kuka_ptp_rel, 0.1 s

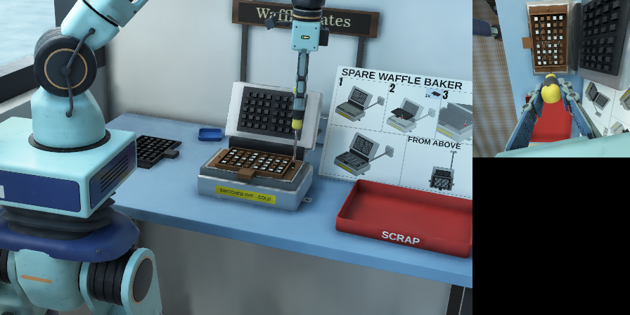R joints 60 38 28 85 -19 63 -127, 443 -367 255, -1 1 -100, 99 14 0, 31. Torso joints 431. Base. Camera -1012 -571 713, 90 22 -39, 25 -97 4

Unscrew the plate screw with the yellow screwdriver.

PTP_REL {A1 -0.14, A2 -1.14, A3 0.03, A4 0.07, A5 0.65, A6 0.85, A7 1.20}
GRIP(25.9)
